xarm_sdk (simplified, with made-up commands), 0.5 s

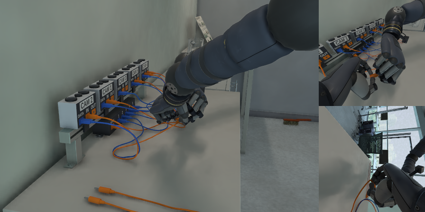R 439 151 87, 31 67 -68, -84 52 12, 0, tips 18 37 106, 19 55 108, 7 44 67, -10 41 60, -21 40 54. L 449 163 87, -22 -42 -88, -84 54 -4, 1, tips 19 -35 106, 19 -57 108, 7 -45 65, -10 -42 58, -22 -41 53. Base. Camera 276 953 397, 26 -91 -31, -96 -28 1
right.set_servo_cartesian([439.3, 151.0, 87.1, 169.6, 46.4, -129.3])
right.set_gripper_position(0)
right.move_thumb(17.6, 37.0, 106.0)
right.move_index(18.7, 54.6, 108.3)
right.move_middle(6.7, 44.1, 67.3)
right.move_ring(-9.5, 40.6, 59.9)
right.move_little(-21.1, 40.3, 54.1)
left.set_servo_cartesian([449.3, 163.0, 86.8, -177.1, -28.1, -123.9])
left.set_gripper_position(9)
left.move_thumb(18.9, -34.9, 106.2)
left.move_index(18.6, -57.3, 108.3)
left.move_middle(6.8, -44.7, 65.4)
left.move_ring(-9.9, -42.3, 58.0)
left.move_little(-22.0, -41.1, 52.7)
base.move(0.0, 0.0, 0.0)

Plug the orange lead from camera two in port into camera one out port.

right.set_servo_cartesian([439.5, 150.9, 87.3, 169.6, 46.4, -129.3])
right.move_thumb(18.3, 39.8, 104.5)
right.move_index(18.9, 51.6, 107.0)
right.move_middle(6.7, 44.0, 67.1)
right.move_ring(-9.6, 41.1, 59.4)
right.move_little(-20.5, 39.9, 54.7)
left.set_servo_cartesian([449.2, 163.1, 86.8, -177.1, -28.1, -124.0])
left.set_gripper_position(104)
left.move_thumb(18.4, -26.3, 107.0)
left.move_index(18.1, -65.6, 108.4)
left.move_middle(6.8, -44.2, 67.5)
left.move_ring(-10.0, -41.3, 59.5)
left.move_little(-21.3, -40.6, 53.8)
